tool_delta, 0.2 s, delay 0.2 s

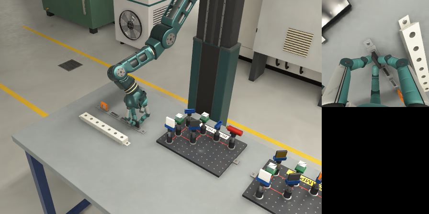R -90 879 1108, 0 100 0, -99 0 16, 16, tips 0 -17 151, 14 8 150, -14 8 150. Base. Camera 1768, 1 59 81, 100 -2 0

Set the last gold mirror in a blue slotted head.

R500500500500500500501t500501501i500501502m499501502
